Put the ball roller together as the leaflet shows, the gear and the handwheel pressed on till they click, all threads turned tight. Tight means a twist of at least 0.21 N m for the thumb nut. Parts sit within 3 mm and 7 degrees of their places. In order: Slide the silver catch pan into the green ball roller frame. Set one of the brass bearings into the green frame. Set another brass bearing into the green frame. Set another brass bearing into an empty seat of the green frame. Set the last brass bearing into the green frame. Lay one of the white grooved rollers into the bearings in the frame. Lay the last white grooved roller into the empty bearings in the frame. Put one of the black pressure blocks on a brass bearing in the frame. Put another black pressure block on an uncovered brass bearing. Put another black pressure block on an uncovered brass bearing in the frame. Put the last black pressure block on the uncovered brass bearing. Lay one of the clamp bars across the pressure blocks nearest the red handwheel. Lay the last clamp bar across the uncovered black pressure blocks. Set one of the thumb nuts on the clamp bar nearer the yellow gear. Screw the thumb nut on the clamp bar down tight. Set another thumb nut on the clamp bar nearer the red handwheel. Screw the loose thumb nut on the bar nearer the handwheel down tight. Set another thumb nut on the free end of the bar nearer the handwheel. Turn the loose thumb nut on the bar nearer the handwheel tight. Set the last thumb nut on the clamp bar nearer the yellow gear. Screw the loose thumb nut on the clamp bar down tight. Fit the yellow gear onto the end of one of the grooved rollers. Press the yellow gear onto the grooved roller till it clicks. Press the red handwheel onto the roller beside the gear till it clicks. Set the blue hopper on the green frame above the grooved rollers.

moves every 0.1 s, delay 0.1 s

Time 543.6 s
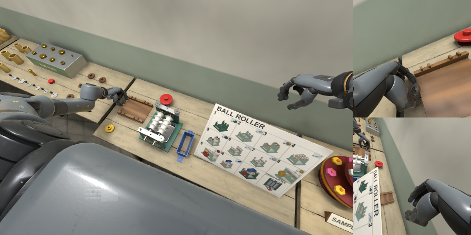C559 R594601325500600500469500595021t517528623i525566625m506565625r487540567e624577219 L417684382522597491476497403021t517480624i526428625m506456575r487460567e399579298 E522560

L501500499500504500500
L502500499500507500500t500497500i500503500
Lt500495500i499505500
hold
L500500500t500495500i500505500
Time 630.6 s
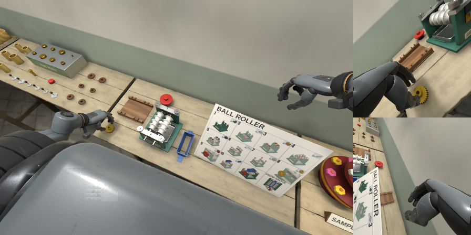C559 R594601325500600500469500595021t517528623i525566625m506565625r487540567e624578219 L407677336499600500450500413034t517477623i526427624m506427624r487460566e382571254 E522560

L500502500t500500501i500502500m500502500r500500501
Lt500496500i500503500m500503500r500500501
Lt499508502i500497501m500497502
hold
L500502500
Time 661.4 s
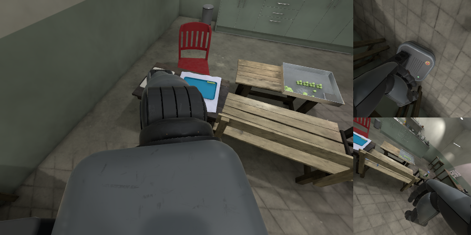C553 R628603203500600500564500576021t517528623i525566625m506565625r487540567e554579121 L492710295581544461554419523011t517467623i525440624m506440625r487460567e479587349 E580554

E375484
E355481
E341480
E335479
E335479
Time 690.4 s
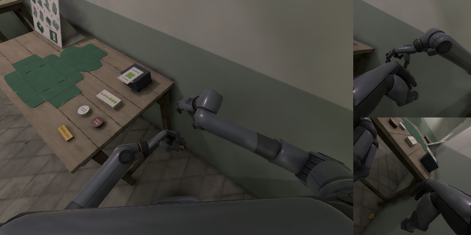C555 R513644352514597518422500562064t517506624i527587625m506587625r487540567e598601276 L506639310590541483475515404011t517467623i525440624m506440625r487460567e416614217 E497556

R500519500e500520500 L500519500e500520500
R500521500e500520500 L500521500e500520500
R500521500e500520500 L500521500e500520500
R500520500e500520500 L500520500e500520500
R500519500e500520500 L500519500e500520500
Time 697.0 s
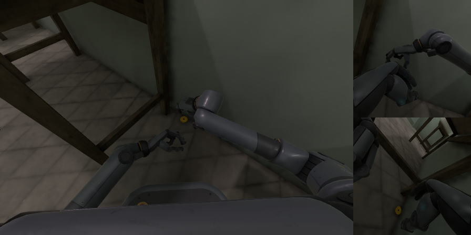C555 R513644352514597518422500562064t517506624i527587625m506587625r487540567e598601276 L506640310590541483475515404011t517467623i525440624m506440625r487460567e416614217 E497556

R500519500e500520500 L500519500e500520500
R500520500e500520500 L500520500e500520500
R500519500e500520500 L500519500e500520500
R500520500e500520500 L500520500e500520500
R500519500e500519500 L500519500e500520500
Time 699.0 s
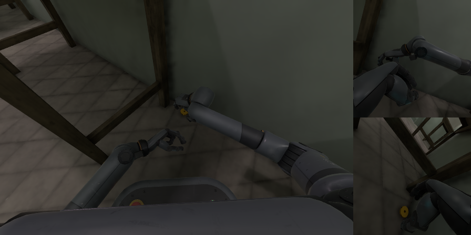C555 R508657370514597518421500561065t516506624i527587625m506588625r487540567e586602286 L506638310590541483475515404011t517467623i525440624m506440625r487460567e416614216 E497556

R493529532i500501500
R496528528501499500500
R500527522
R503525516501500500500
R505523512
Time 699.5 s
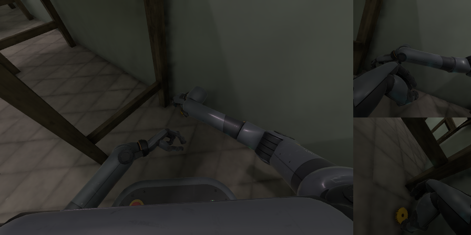C555 R507673384515597519421500561066t516506624i527588625m506588625r487540567e573602293 L506638310590541483475515404011t517467623i525440624m506440625r487460567e416614216 E497556

R505519508
R503514505
R502508503
R501503501
hold
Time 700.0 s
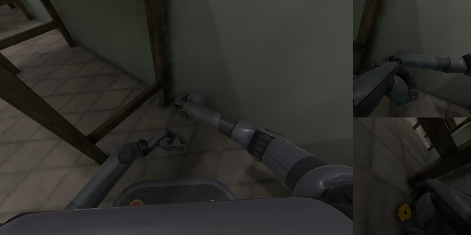C555 R508679386515597519420500561066t516506624i527588625m506588625r487540567e568602294 L506638310590541483475515404011t517467623i525440624m506440625r487460567e416614216 E497556

hold
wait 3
R501502501t500503500i500499500m500498500
R501505502499499500500t500500499m500500499
R501505502t500503500m500498500
R501504502500499501500t500499500m500500499
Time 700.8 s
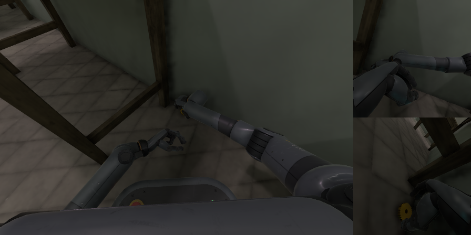C555 R509680387514597519420500560063t517507624i527587625m506587624r487540567e567601295 L506638310590541483475515404011t517467623i525440624m506440625r487460567e416614217 E497556

R502505501500499501500m500500501
R502505501500499500500m500501500
R501505501499499500500
R501505501
R501505502500499500500
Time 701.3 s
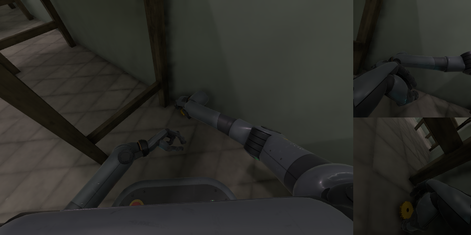C555 R509683388514597518419500559064t516506624i527587625m506588624r487540567e566600296 L506638310590541483475515404011t517467623i525440624m506440625r487460567e416614216 E497556

R501505502m500499500
R502505501
R501506501t500505500i500498500m500497500r500500499
R501506501t501500500i500501500m500499500r500499500
R500505501t500505500i500498500m500498500r500500499
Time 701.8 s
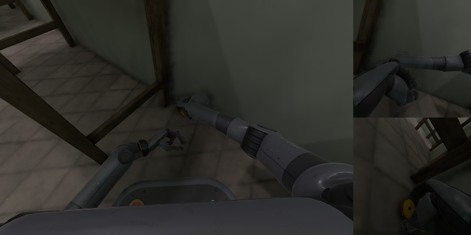C555 R510686388513597518419500558061t517508624i527587625m506586625r487540566e563600297 L506638310590541483475515404011t517467623i525440624m506440625r487460567e416614216 E497556

R501505501t500499500i500499500m500501500r500500501
R501505501i500499500
Rm500501500
hold
hold
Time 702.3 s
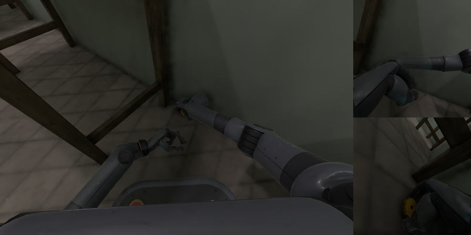C555 R510688389513597518419500558061t517508624i527586625m506586624r487540567e561600297 L506638310590541483475515404011t517467623i525440624m506440625r487460567e416614216 E497556

R500502500t500501500m500499500
R500503499t500505500i500498500m500497500r500500498
Rt500501500i500499500m500499500r500500499
R500500500t500506500i500497500m500497500r500500498
Rt500498500i500500499m500501500r500500501
Rt500504500i500496500m500495500
R500500500t500503500i500495500m500495500
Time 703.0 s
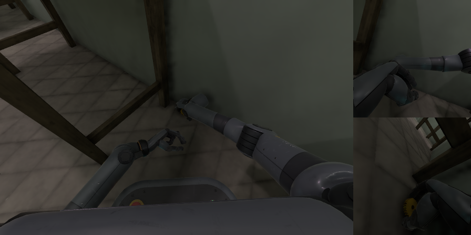C555 R510689389513597518419500558053t517512624i527582625m506582625r487540567e560600297 L506638310590541483475515404011t517467623i525440624m506440625r487460567e416614216 E497556

hold
Rt500504500i500495500m500495500
Rt500504500i500495500m500495500
Ri500495500m500495500
Rt500499500i500495500m500501500
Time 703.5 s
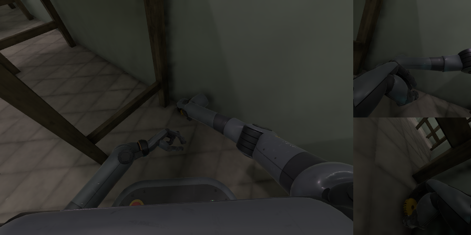C555 R510689389513597518419500558044t517515624i526575625m506577625r487540567e560600297 L506638310590541483475515404011t517467623i525440624m506440625r487460567e416614217 E497556

Rt500502500i500499500m500499500
Rt501508499i500498500m500496499r500500499
Rt501514498i500496499m500493498r500500497
Rt501515498i500494499
Ri499493498m500492498r500500497
Rt501514498i499493499r500500497
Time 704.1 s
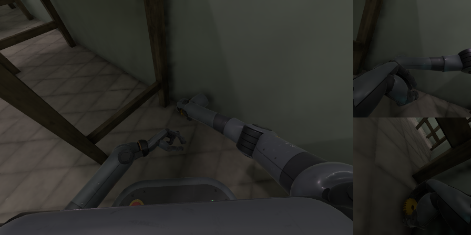C555 R510689389513597518419500558042t517517624i526575625m506576624r487540564e560600297 L506638310590541483475515404011t517467623i525440624m506440625r487460567e416614216 E497556

Rr500500497
Rr500500497
hold
Rr500500497
R499498499
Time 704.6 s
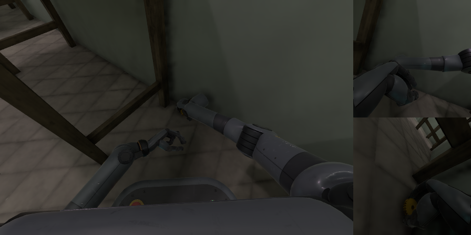C555 R510689389513597518419500558041t517517624i526574625m506576624r487540560e560600297 L506638310590541483475515404011t517467623i525440624m506440625r487460567e416614216 E497556

R497495496
R494494492r500501499
R491495489
R490497488
R491499489r500501499
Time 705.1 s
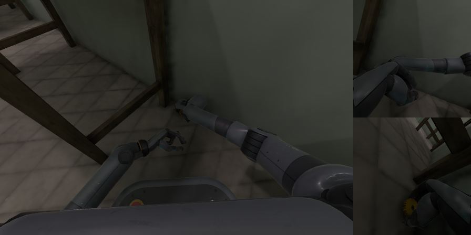C555 R506686383513597518419500558041t517517624i526574625m506576624r487541558e564602294 L506638310590541483475515404011t517467623i525440624m506440625r487460567e416614217 E497556

R493500491
hold
hold
hold
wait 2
R496501496
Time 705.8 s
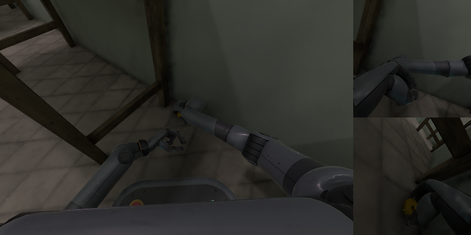C555 R505686382513597518419500558041t517517624i526574625m506576624r487542557e565604292 L506638310590541483475515404011t517467623i525440624m506440625r487460567e416614216 E497556

R493503492
R494506492
R497507495t500511498i500495499m500494499r500501500
Rt500504500i500498500m500498500
Rt500499500i500501500m500501500r500499500
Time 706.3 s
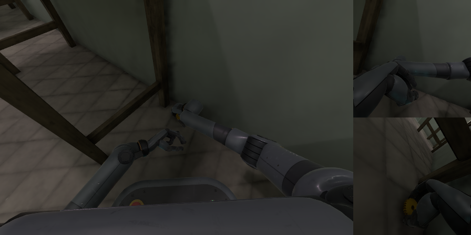C555 R503689379513597518419500558042t517517624i526574625m506576625r486542557e564605290 L506638310590541483475515404011t517467623i525440624m506440625r487460567e416614216 E497556

R500500500t500499500m500501500r500499500
Rt500498500i500502500m500502500
Rt500498500i500503500m500502500
Rt501495500i501507500m500506500r500500502
Ri501507500r500499505
Rt500497500r500498506
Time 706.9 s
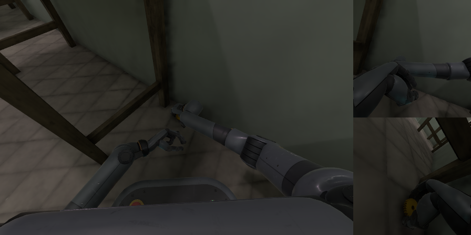C555 R503689379513597518419500558052t517512624i527580625m506581625r487542558e564605290 L506638310590541483475515404011t517467623i525440624m506440625r487460567e416614216 E497556

Rr500499506
R500500500499500500500t500499500i500501500m500501500r500500505
R500500500497500502500
R501499501494501505500r500500502
R502498502492502507500
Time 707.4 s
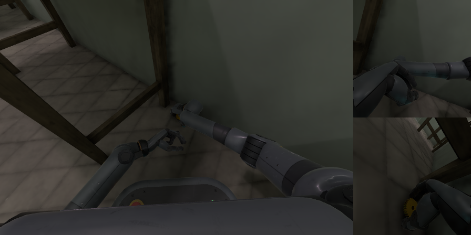C555 R502689378511598515419500558057t517510624i527584625m506584625r487540566e564604292 L506638310590541483475515404011t517467623i525440624m506440625r487460567e416614217 E497556

R502497502491502507500r500500501
R502498501492501506500
R501498501494501505500
R500499500496501503500e500494506
hold
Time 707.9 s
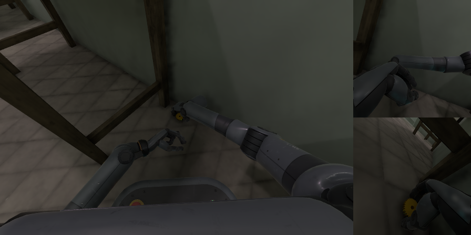C555 R503688379500600501420500560058t517509624i527584625m506584625r487540567e564600296 L506638310590541483475515404011t517467623i525440624m506440625r487460567e416614216 E497556

R501500501499500501500
hold
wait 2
Rt500501500i500499500m500499500
R501499501t500504500i500498500m500498500r500500499
Rt500502500r500499500
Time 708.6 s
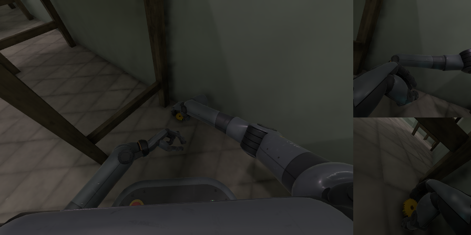C555 R503688379500600500420500560056t517510624i527583625m506583625r487540567e563599297 L506638310590541483475515404011t517467623i525440624m506440625r487460567e416614216 E497556

Rt500504500i500495500m500495500r500499500
Rt500504500i500495500m500495500r500500501
Ri500495500m500495500
Rt500504500i500495500m500495500
Rt500504500i500495500m500495500
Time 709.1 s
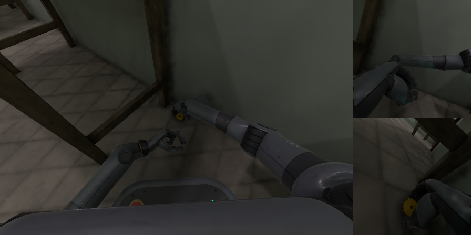C555 R503688379500600500420500560045t517515624i526577625m506577625r487540567e563599297 L506638310590541483475515404011t517467623i525440624m506440625r487460567e416614216 E497556

Rt500499500i500495500m500499500
Rt500505499i500498499m500498499r500500499
Rt500512498i500496499m500496498r500500497
Rt501518497i500495499m500493498
Ri500493499r500500497
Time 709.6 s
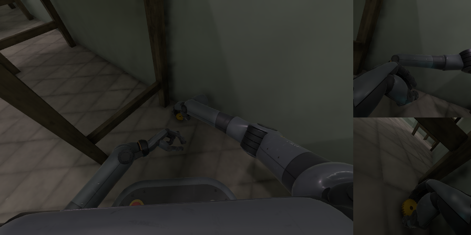C555 R503688379500600500420500560042t517516623i526575624m506575624r487540565e564599297 L506638310590541483475515404011t517467623i525440624m506440625r487460567e416614216 E497556

Rt501516497i499491499m500491498r500500497
Rr500500497
Rr500500497
Rr500500497
hold
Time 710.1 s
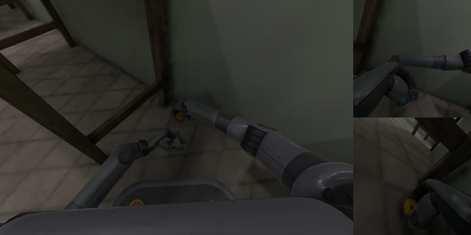C555 R503688379500600500420500560041t517517623i526574625m506575624r487540561e563599297 L506638310590541483475515404011t517467623i525440624m506440625r487460567e416614216 E497556

R500498500r500501497
R499492498
R498485497
R497481496r500501499
R497479494
